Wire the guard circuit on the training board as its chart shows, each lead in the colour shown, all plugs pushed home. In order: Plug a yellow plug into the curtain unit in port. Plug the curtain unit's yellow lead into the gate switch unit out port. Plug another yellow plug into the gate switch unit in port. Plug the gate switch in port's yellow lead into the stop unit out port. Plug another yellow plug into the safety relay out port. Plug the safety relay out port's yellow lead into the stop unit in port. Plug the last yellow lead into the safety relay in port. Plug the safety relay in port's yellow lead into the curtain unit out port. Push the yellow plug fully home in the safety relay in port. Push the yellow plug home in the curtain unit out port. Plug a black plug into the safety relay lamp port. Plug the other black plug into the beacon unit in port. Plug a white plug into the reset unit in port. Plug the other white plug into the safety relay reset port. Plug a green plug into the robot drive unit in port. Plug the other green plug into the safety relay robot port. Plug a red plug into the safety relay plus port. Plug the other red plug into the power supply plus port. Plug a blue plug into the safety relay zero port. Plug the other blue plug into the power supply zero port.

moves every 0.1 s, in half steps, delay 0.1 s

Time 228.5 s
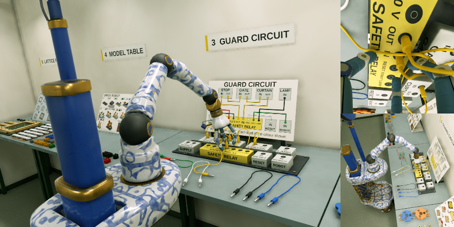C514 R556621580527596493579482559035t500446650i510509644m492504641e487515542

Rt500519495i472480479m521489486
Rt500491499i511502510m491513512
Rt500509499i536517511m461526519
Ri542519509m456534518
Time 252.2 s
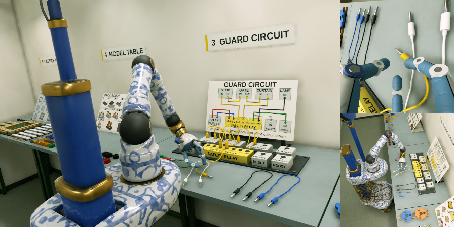C514 R518628541548565441459576550030t500477647i520511647m480511646e466516547

hold
hold
hold
R505514488500498500500
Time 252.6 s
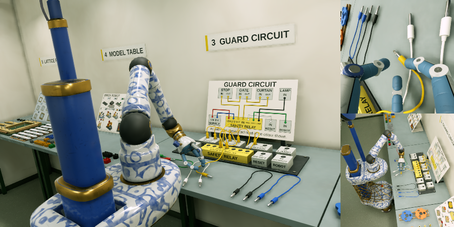C514 R518629541549564441459576550030t500477647i520511647m480511646e465516547

R513528477500494500500
R511530481
R506526492
R502520496
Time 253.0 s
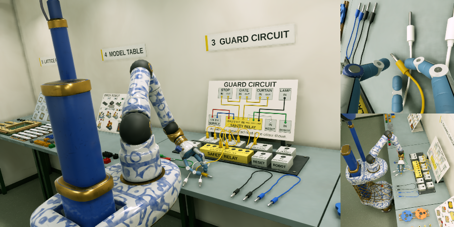C514 R520635537550564442458577549030t500477647i520511647m480511646e465520550

R500516498
R500510500
hold
Ri501506502m500503501
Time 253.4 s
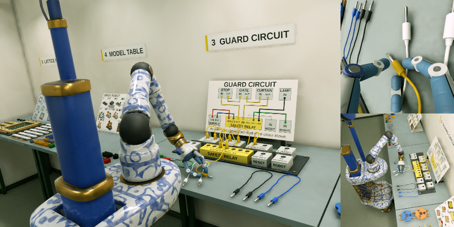C514 R519636537550564442458577549027t500477647i519507645m480508646e465522550

Ri501507502m500504501
Rt500503500i499505502m502503501
Rt500506500i497502502m504501501
hold
